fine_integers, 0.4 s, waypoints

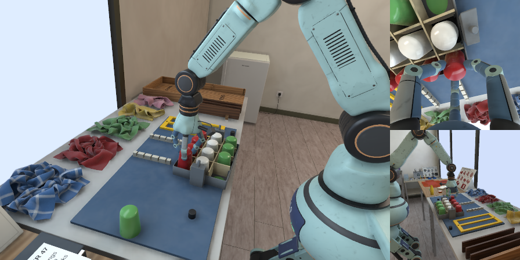R 435 -65 895, 0 0 -100, 78 63 0, 38, tips 0 -27 146, 23 13 146, -24 13 146. Base. Camera 265 562 1331, 20 -86 -47, -96 -26 8
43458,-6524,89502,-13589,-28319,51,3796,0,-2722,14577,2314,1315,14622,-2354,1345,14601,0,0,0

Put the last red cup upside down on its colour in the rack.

43443,-6522,88184,-13793,-28210,18,3779,0,-2834,14580,2420,1417,14627,-2459,1447,14605,11,44,0
